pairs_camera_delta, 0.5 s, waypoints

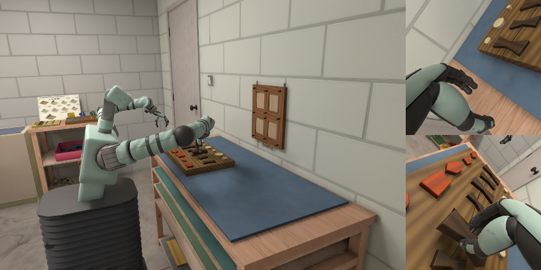R -19 88 1481, 4 96 26, -33 -23 91, 12, tips 13 28 104, 18 52 105, 3 53 105. L -297 -67 1871, 3 96 27, -99 7 -14, 50, tips 13 -8 104, 17 -71 106, 3 -71 105. Base. Camera 568, -3 -96 -27

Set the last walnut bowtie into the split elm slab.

R: position x=-10 y=+2 z=+50 rotation rx=+0.0 ry=-8.9 rz=-2.2 grip=-12 thumb thumb_x=+2 thumb_y=+17 thumb_z=-7 index index_x=-1 index_y=-11 index_z=-4 middle middle_x=+0 middle_y=-6 middle_z=-3 | L: position x=-1 y=+1 z=+0 rotation rx=+0.0 ry=+0.0 rz=+0.1 grip=+1 thumb thumb_x=+0 thumb_y=+0 thumb_z=+0 index index_x=+1 index_y=-1 index_z=+0 middle middle_x=+0 middle_y=+0 middle_z=+0 | base forward=+0 left=+0 turn_left=+0.0
